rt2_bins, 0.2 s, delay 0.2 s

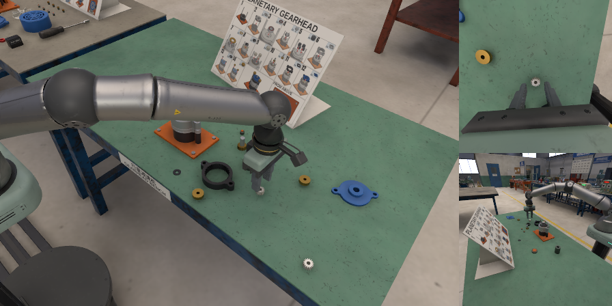R 494 -523 866, 0 0 -100, -100 1 0, 36. Base. Camera 13 -798 1509, 55 44 -71, 64 -77 3

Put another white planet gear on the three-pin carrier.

0 128 128 118 128 128 128 171 128 128 128
